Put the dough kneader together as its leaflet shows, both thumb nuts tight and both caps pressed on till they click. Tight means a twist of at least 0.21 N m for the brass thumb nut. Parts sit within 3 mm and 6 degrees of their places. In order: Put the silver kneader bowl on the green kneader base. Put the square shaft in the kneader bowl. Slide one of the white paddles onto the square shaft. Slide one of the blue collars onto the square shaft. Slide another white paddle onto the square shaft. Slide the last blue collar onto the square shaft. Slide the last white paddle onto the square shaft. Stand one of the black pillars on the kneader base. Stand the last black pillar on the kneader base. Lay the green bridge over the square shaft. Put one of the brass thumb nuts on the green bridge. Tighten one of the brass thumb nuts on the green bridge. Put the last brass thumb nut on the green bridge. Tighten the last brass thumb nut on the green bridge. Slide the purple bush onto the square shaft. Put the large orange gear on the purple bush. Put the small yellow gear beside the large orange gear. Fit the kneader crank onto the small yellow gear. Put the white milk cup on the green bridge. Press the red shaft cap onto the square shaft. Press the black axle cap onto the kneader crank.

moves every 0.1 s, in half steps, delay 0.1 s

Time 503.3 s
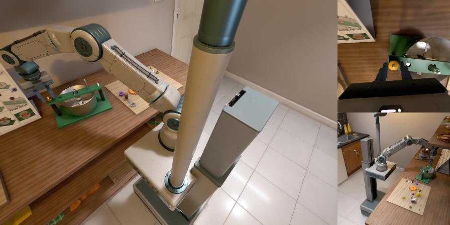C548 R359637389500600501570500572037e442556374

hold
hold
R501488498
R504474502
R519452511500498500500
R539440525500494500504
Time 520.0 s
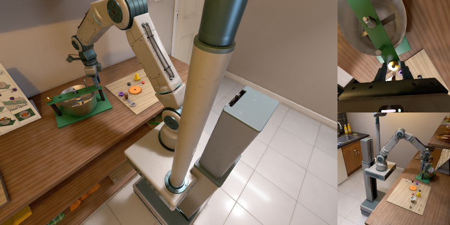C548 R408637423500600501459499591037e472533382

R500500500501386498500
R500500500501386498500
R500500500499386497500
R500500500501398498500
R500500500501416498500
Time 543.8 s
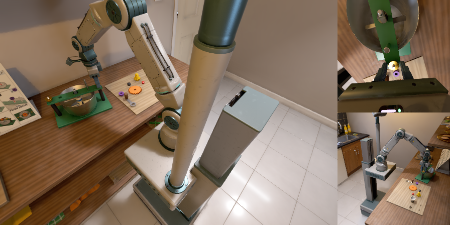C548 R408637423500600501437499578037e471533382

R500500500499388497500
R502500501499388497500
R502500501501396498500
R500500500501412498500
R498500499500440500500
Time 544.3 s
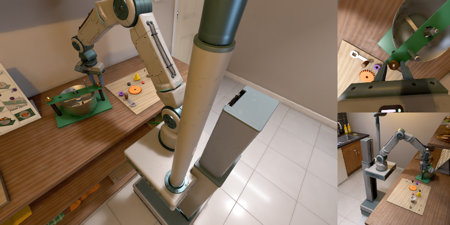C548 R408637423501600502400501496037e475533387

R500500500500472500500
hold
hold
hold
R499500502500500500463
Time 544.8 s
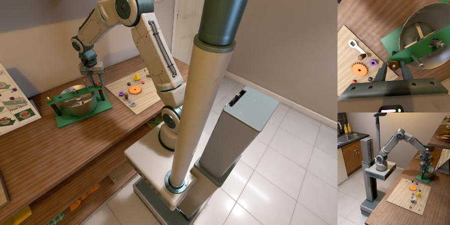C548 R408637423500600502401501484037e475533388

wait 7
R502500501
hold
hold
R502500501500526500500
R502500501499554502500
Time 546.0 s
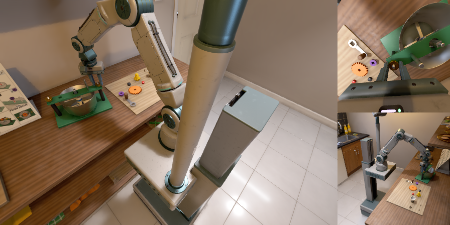C548 R408637423501600502401501489028e475533388

R502500501499580502500
R502500501499594502500
R502500501501604503500
R502500501501606503500
R502500501501606503500
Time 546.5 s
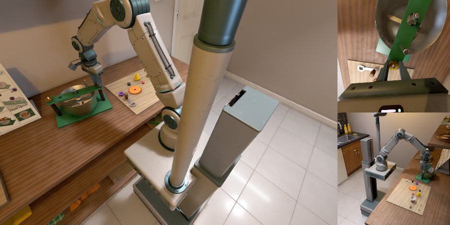C548 R408637423500600501424500565028e472533383

R502500501501606503500
R502500501501604503500e482500472
R502500501501604503500
R502500501502604501500
R502500501502606501500
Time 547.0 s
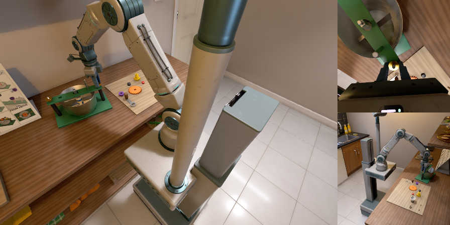C548 R408637423500600501507499600028e468533377

R502500501501606503500
R502498501501602503500
R501498503499588502500
R501498503500572500500
R501498503500556500500
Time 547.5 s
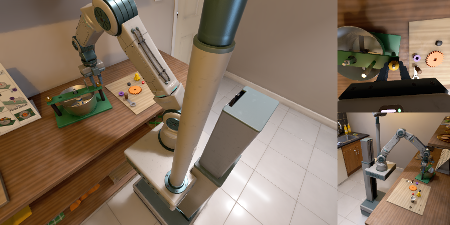C548 R408637423500600501578499563028e465534372

R501498503502544501500
R501498503502536501500
R502498501500534500500
R502498501499532502500
R501498503500530500500
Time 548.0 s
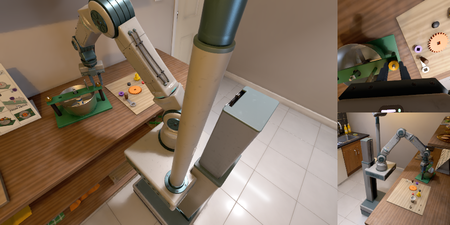C548 R408637423500600501594500535029e463534370

R502500501500520500500
hold
hold
R502500501500500500514
R502500501500500500508
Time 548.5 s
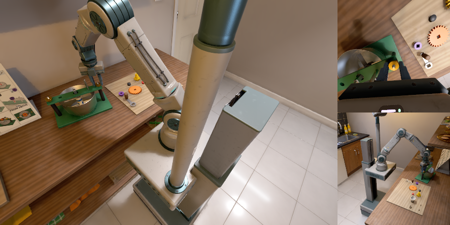C548 R408637423500600501596500526036e463534370

hold
hold
R500498500
R500486500
R500468500
R500440500
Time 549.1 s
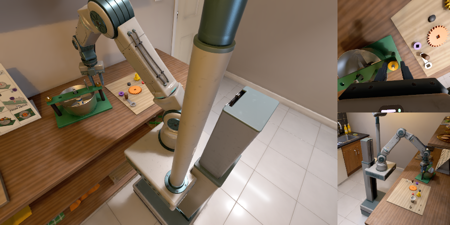C548 R408636423500600501596500526037e464533370

R505422503500498500509
R532442517500490500500
R557484533500480500505
R573532543498474499500e518494519
R573566543498474499500
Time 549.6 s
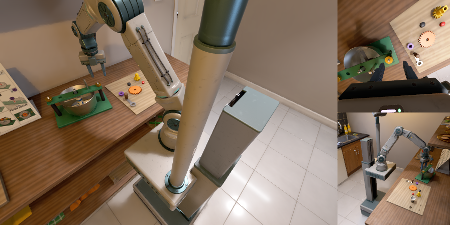C548 R416625427499600501594500535051e472529371

R566588538498476499500
R561596535500480500500
R546596528500484500500
R531590519500488500500
R515568509
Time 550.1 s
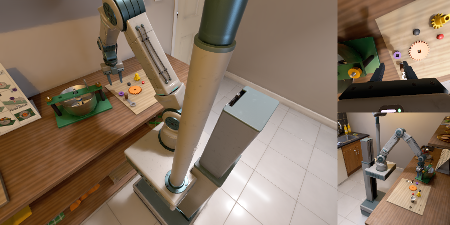C548 R430647436499600500586501552051e468534381

R507544503
R503520499
hold
hold
hold
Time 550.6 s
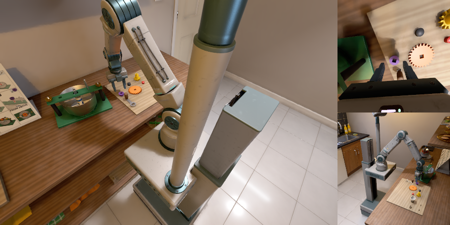C548 R432656437499600500585501553051e467536384

hold
R500508500501502498500
R502518501
R502534501500504500500
R502542501500504500500
R502538501
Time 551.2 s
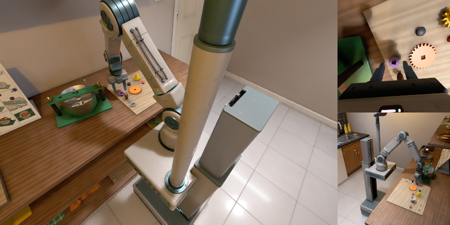C548 R432662437500600500586500551051e464539386

R500526500500502500500
R500512500
hold
hold
R500500500500500500460
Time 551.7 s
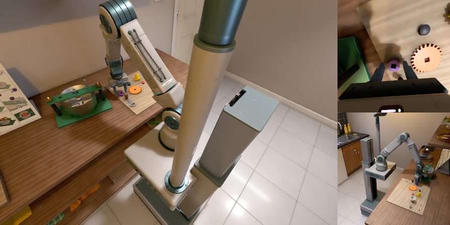C548 R432665437500600500586500550051e463541387

R500500500500500500460
R500500500500500500463
hold
R500494500
R500482500
R500460500
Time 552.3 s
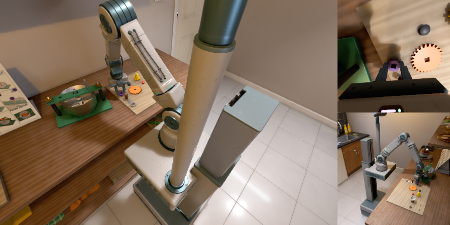C548 R432664437500600500587500550033e463540386

R500434500
R499412497
R495400496500498500500
R479400488498496499500
R456408475499492497500
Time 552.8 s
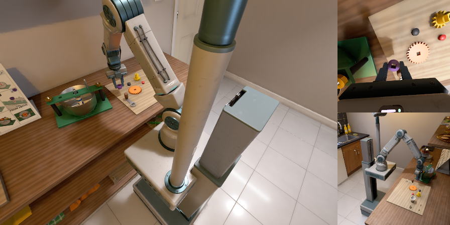C548 R431645436500600500586500551033e471531378

R439418465501488498500
R431426459500486500500
R428432460500486500500
R430438461500488500500
R439448465500488500500
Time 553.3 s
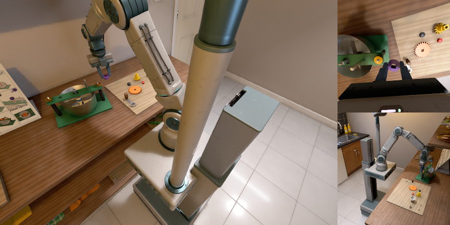C548 R415624427501600500580499560033e472529371

R453462474499492502500
R466476482499494502500
R475486486500496500500
R469488481500494500500
R450486470500490500500
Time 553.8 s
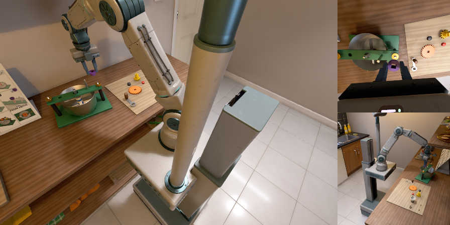C548 R405617421500600500576499565033e470529369

R428488460500486500500e462522487
R415494451500484500500
R413508451500484500500
R425524456500486500500
R447534471500490500500
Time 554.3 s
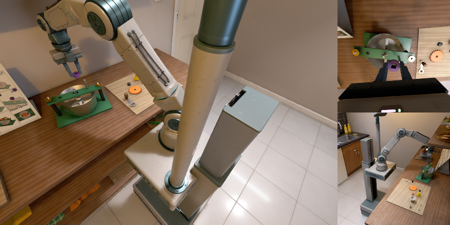C548 R386616410501600500567499574033e458537367

R474534484499494502500
R493524497
hold
hold
R500500500
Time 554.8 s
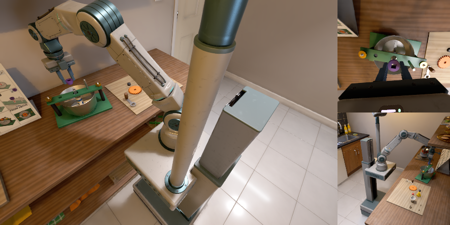C548 R381622407500600500565500576033e456539367

hold
R503504499
R505514494
R508522493500502500500
R508524493
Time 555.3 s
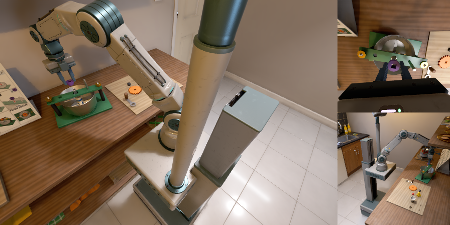C548 R382625406500600500565500576033e456539367

R507522494
R504522497499500502500
R503524499
R502526501
R500528500
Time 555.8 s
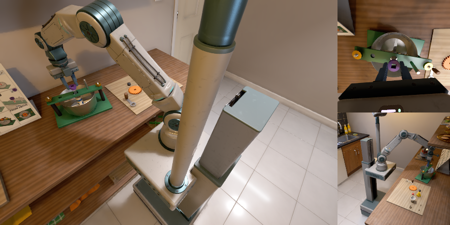C548 R383631406500600500565500576033e455539367

R499528502
R499526502
R500520500
R500514500
R500506500
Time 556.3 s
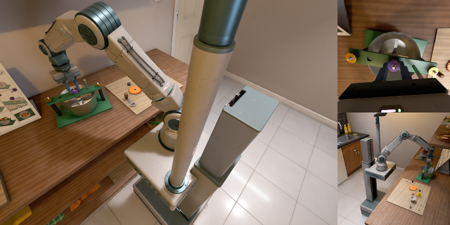C548 R383637406499600500565500576033e453541367

hold
hold
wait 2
R500506500
R500512500500500500514
R500510500500500500511
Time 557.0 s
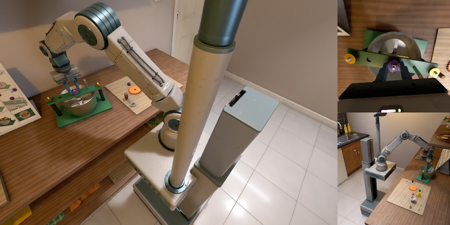C548 R383638406500600500565501576040e453542368

R500504500
hold
R500498500
R500488500
R500470500
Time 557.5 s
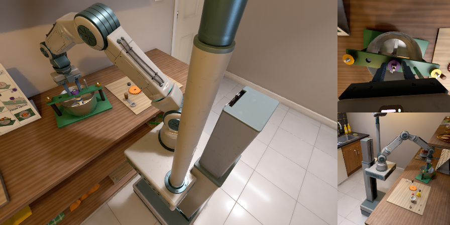C548 R383638406500600500565500576044e453542367

R502442501
R505420503500500500517
R526416516500494500500
R551428533500488500526
R577456549501484498500
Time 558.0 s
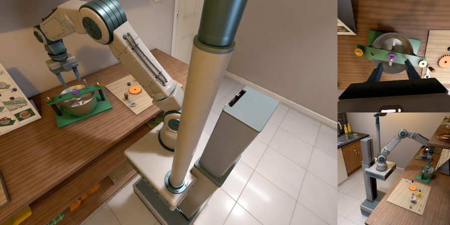C548 R388620409499600500562501578087e461535367

R590482557501482498517
R596504560501480498500
R592512558500480500503
R576518546498484499500
R555520534498488499500
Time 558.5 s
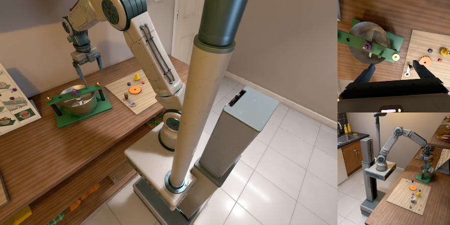C548 R410620423499600500549501587107e473528372

R534520522501492498500
R526516516
R533524520500494500500
R547534531500490500500e506500511
R566550542500486500500
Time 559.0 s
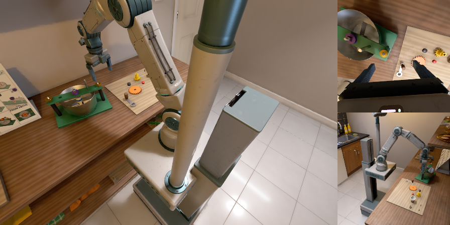C548 R419626430500600500542500591107e476528375

R575560548501484498500
R582564551501482498500
R582564551500482500500
R580566551500482500500
R578566550500484500500
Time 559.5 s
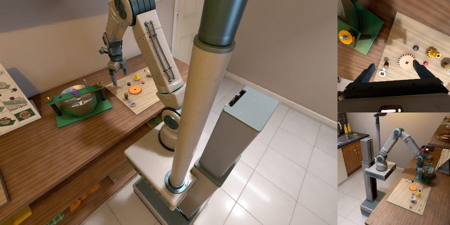C548 R439643442500600500528500596107e478530385

R569566545500486500500
R558562536500488500500
R536552521503492499500
R517536510503496499500
R504518502
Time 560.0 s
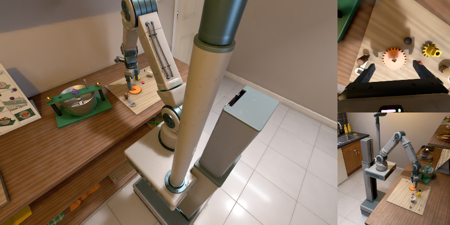C548 R452657450500600500519500598107e478535395

R500506500500500500500
R500500500
hold
R500500500
R500508500
R501518498
R503534499
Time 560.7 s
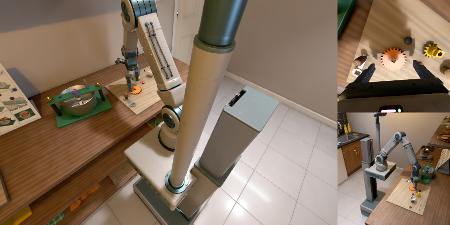C548 R452659450500600500519500598107e478536396

R502544501
R502540501
R500528500499500502500
R500512500
hold
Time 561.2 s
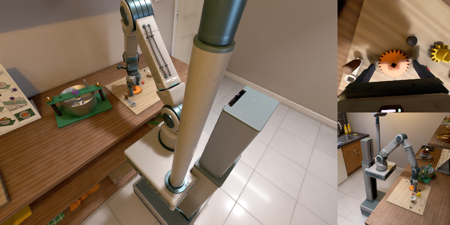C548 R452667450500600500519500598107e476540401

hold
R500500500500500500460
R500500500500500500460
R500500500500500500460
R501500498500500500490
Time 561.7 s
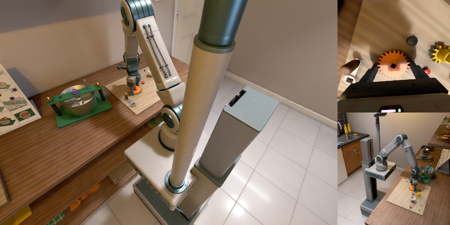C548 R452667450500600500519500598089e476540401

R500498500500500500490
R500488500500500500490
R498470499
R491444496
R478424490500502500500e507468452
R456418480
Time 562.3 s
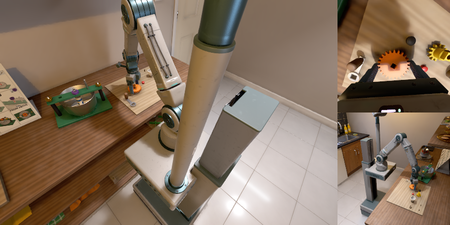C548 R451660450500600500519500598089e478536395

R434420467500504500500
R423424462
R421426461498504499500
R420428463498504499500
R418430462500504500500
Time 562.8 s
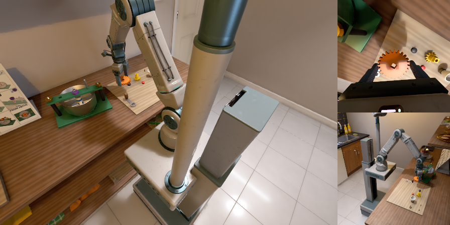C548 R434640441500600500522500598089e476530382

R418432462500504500500
R425438463500504500500
R440454472
R456468480
R469478486500502500500
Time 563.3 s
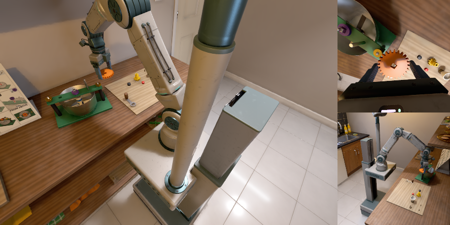C548 R416625432500600500525500597089e473530377

R471482486
R458480481499502502500
R437476470499502502500
R416478459500504500500
R403486453500504500500
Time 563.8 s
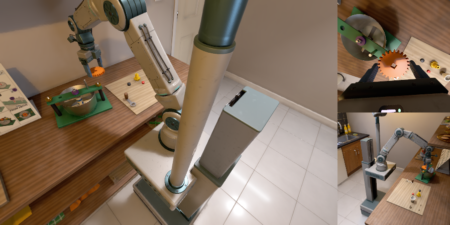C548 R404619427500600500527500596089e468533375

R397494452500506500500
R398502453
R408514455500504500500
R425526463499504502500
R455532479
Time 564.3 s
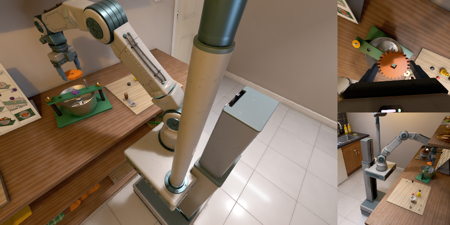C548 R379620414501600500531500595089e453543374

R480530491
R496516498
hold
hold
R510504493502500501500
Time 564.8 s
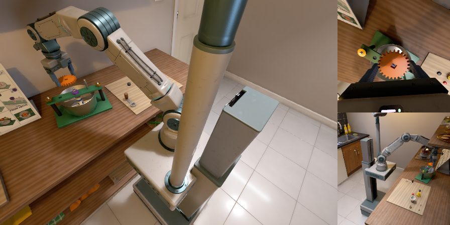C548 R375624412500600499531501595089e451545374

R519510487e509482480
R529516476
R532520473
R531518477503500499500
R525514481
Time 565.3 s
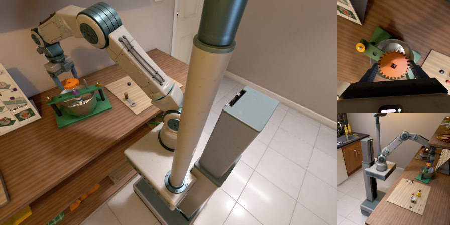C548 R381628408499600500532500595089e455540369

R514512489
R506514496
R499514502
R500516500
R500518500
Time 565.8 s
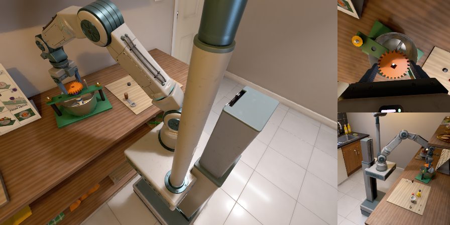C548 R383632406500600501532499595089e455540368

R502518501
R500516500
R500514500
R500508500
hold
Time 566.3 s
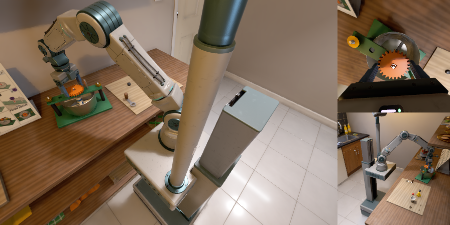C548 R383636406500600501532499595089e454541368

hold
R500500500499500502514
R500500500500500500510
hold
hold
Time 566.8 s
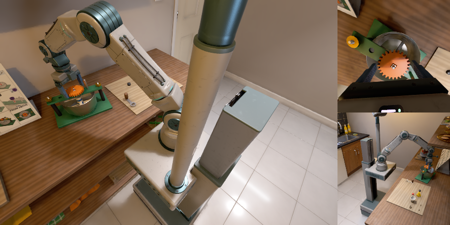C548 R383636406500600501532499595099e454541368

R500492500
R502480501
R502458501
R503430504
R516422518500500500478
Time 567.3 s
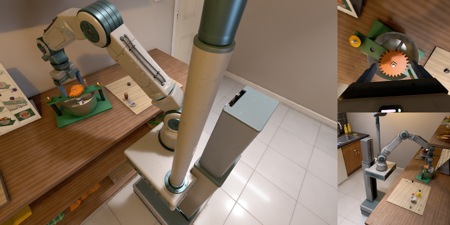C548 R383630406500600501531499595099e457538368

R541434544
R564460567500500500463
R575482581
R578502583500500500491
R578516583
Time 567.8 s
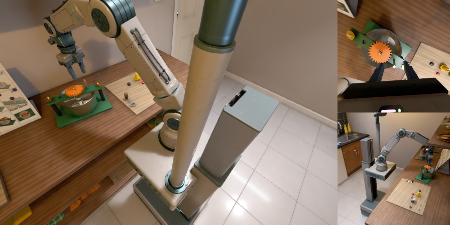C548 R396619420499600501531499595045e466533373

R577526582
R575534581
R573538580498498499500
R574540578
R574542578
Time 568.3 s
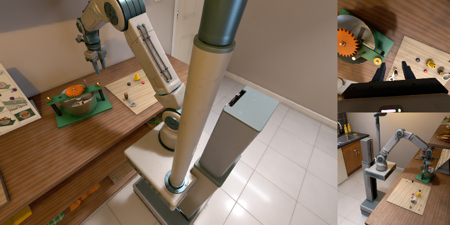C548 R415626441499600500531500595045e471533383

R574542578e506516540
R574542578
R573542580
R576540579
R576540579
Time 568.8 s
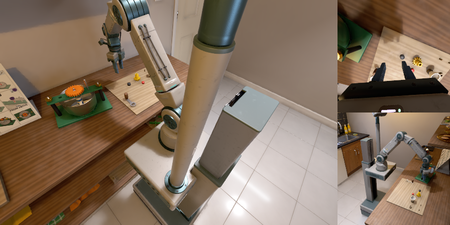C548 R434637462499600500531500595045e474538396

R571540575501500498500
R565536570
R553530558
R537520539
R521510521
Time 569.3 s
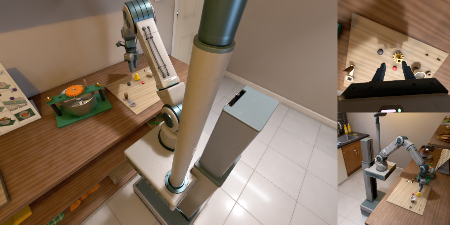C548 R450646479500600500531500595045e477545408

R507504508
hold
hold
hold
hold
R500506500
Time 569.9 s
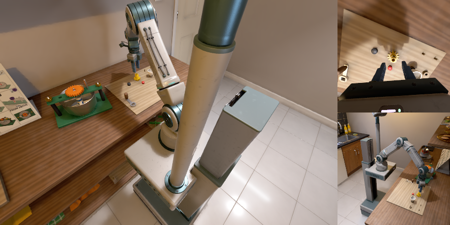C548 R451647481500600501531499595045e477546409

R498518499
R498534499498502499500
R498548499
R498552499
R500550500
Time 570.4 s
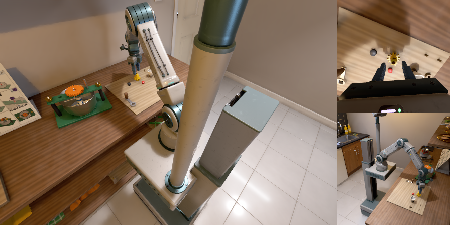C548 R451655481501600500532500595045e476550412

R500538500
R500526500
R498512499
hold
hold
